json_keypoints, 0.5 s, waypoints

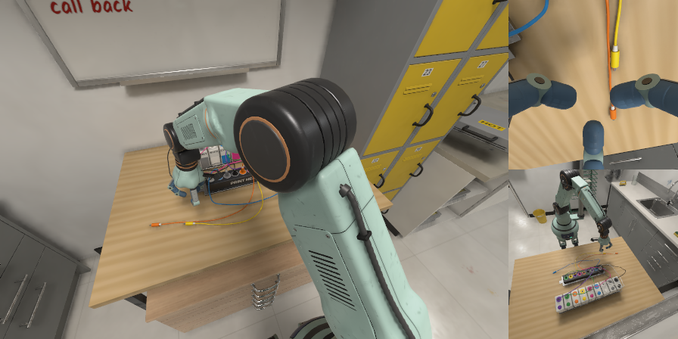R 497 259 127, 4 14 -99, -65 76 8, 30, tips 0 -23 132, 20 11 133, -20 12 133. Base. Camera 49 184 647, 68 -23 -70, -32 -95 0
{"arm": {"points": [491.9, 242.0, 245.5, 513.5, 240.0, 124.9, 480.8, 278.0, 128.8], "thumb": [0.0, -23.1, 132.5], "index": [20.3, 11.4, 132.6], "middle": [-19.8, 11.6, 133.1]}, "base": [0.0, 0.0, 0.000]}

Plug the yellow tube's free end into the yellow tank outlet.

{"arm": {"points": [472.3, 293.9, 177.5, 494.9, 286.6, 57.2, 446.8, 300.9, 57.8], "thumb": [0.0, -22.8, 133.1], "index": [20.2, 11.2, 132.5], "middle": [-20.3, 11.3, 133.3]}}
